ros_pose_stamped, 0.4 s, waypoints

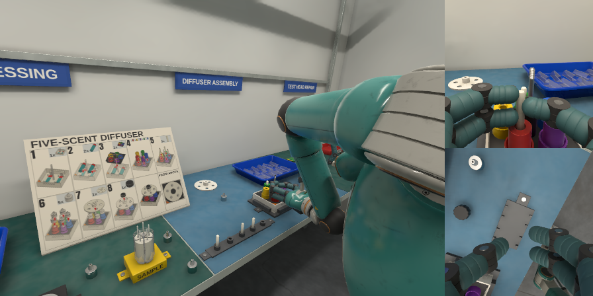R 395 -331 149, 0 1 -100, -91 -42 0, 19, tips 0 -19 146, 12 18 147, -12 18 147. L 427 -91 97, 98 -22 -1, -22 -98 -3, 2, tips 0 11 130, 12 -8 130, -12 -7 130. Base. Camera 2 522 436, 74 -61 -28, -63 -78 5
right_pose: {position: {x: 0.3954, y: -0.3310, z: 0.1495}, orientation: {x: -0.844, y: 0.537, z: 0.000, w: 0.003}}
right_gripper: {position: 0.0194}
right_thumb: {thumb_x: 0.0000, thumb_y: -0.0188, thumb_z: 0.1459}
right_index: {index_x: 0.0115, index_y: 0.0178, index_z: 0.1465}
right_middle: {middle_x: -0.0115, middle_y: 0.0178, middle_z: 0.1467}
left_pose: {position: {x: 0.4266, y: -0.0909, z: 0.0970}, orientation: {x: 0.703, y: -0.089, z: 0.702, w: 0.067}}
left_gripper: {position: 0.0022}
left_thumb: {thumb_x: 0.0000, thumb_y: 0.0115, thumb_z: 0.1302}
left_index: {index_x: 0.0115, index_y: -0.0082, index_z: 0.1302}
left_middle: {middle_x: -0.0115, middle_y: -0.0075, middle_z: 0.1303}
base: {forward: 0.0000, left: 0.0000, turn_left: 0.000}

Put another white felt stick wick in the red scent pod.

right_pose: {position: {x: 0.3954, y: -0.3319, z: 0.1502}, orientation: {x: -0.844, y: 0.536, z: 0.004, w: -0.003}}
right_gripper: {position: 0.0193}
right_thumb: {thumb_x: 0.0000, thumb_y: -0.0189, thumb_z: 0.1459}
right_index: {index_x: 0.0115, index_y: 0.0172, index_z: 0.1468}
right_middle: {middle_x: -0.0115, middle_y: 0.0183, middle_z: 0.1469}
left_pose: {position: {x: 0.4266, y: -0.0909, z: 0.0950}, orientation: {x: 0.703, y: -0.089, z: 0.702, w: 0.067}}
left_gripper: {position: 0.0006}
left_thumb: {thumb_x: 0.0000, thumb_y: 0.0081, thumb_z: 0.1286}
left_index: {index_x: 0.0115, index_y: -0.0057, index_z: 0.1292}
left_middle: {middle_x: -0.0115, middle_y: -0.0055, middle_z: 0.1292}
base: {forward: 0.0006, left: 0.0002, turn_left: 0.000}
